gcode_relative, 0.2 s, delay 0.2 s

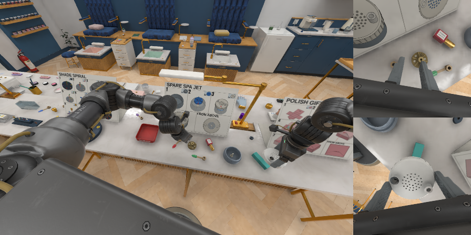R 518 -321 120, 0 0 -100, 96 -28 0, 92. L 501 105 95, 44 -25 -86, -50 -87 0, 32. Base. Head 20 48. Camera 125 24 669, 63 23 -74, 34 -94 0

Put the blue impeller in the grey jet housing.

T1 G91 G1 X0.0 Y0.0 Z0.0 A0.0 B0.0 C0.0 S79.0
T2 G91 G1 X-3.2 Y47.4 Z4.2 A-0.1 B-0.2 C4.6 S32.3
